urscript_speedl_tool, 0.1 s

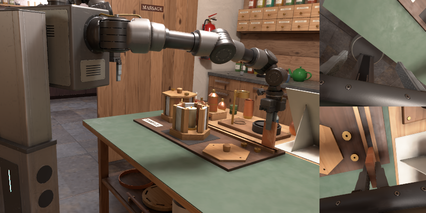R 471 337 1130, 0 100 0, 84 0 55, 14. L -231 176 1302, 0 100 0, 85 0 -52, 110. Base. Camera 1252, 1 23 97, 100 -3 0

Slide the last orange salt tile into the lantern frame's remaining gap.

speedl(in_tool([0.082, -0.062, -0.175, -0.01, 0.00, -0.32]), a=5) # right
rq_move(255) # right
speedl(in_tool([0.000, 0.000, 0.000, 0.00, 0.00, 0.00]), a=5) # left
rq_move(0) # left
set_base([0.000, 0.000, 0.00])
